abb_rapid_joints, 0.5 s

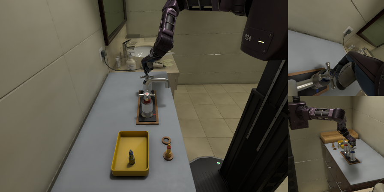R joints 97 53 -133 120 -139 80 -45, 439 -277 973, 2 -1 -100, 61 -79 2, 0, tips 17 37 68, 15 38 104, 5 37 62, -8 34 55, -19 32 50. Torso joints 786. Base. Camera 503 478 1321, -5 -84 -54, -100 8 -3
MoveAbsJ [96.9,53.0,-132.9,120.1,-138.8,80.2,-44.6], vmax, fine, tool0;
g_MoveTo 0.0;
Set_thumb [17.4,37.4,67.6];
Set_index [14.9,37.7,103.6];
Set_middle [5.3,36.9,62.3];
Set_ring [-8.3,33.7,55.4];
Set_little [-18.9,32.2,50.4];
Set_torso [785.8];
Set_base [0.0,0.0,0.0];

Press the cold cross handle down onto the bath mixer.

MoveAbsJ [98.5,53.9,-132.6,121.7,-136.9,81.0,-46.0], vmax, fine, tool0;
Set_thumb [17.9,36.9,68.2];
Set_index [14.3,41.7,105.3];
Set_middle [5.0,36.3,62.9];
Set_ring [-8.3,33.7,55.1];
Set_little [-19.2,32.0,50.9];
Set_base [0.0,0.1,0.0];
